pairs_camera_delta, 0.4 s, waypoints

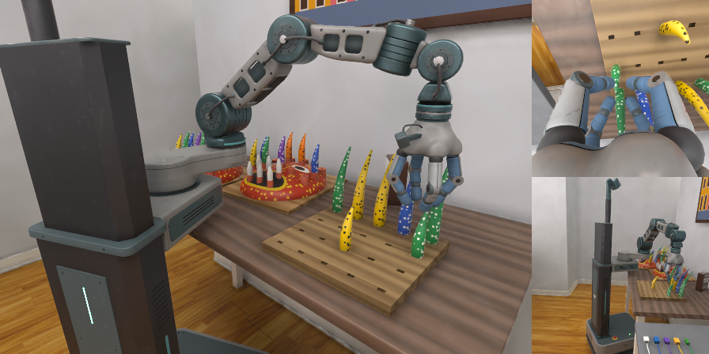R 314 43 646, 2 95 32, 14 -32 94, 33, tips 0 -26 157, 26 0 158, 0 26 157, -26 0 158. Base. Camera 1203, -3 -95 -32

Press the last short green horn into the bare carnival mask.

position x=+5 y=+88 z=+17 rotation rx=-0.5 ry=+0.6 rz=-0.5 grip=-1 thumb thumb_x=+0 thumb_y=+0 thumb_z=+0 index index_x=+0 index_y=+0 index_z=+0 middle middle_x=+0 middle_y=+0 middle_z=+0 ring ring_x=+0 ring_y=+0 ring_z=+0 | base forward=+0 left=+0 turn_left=+0.0
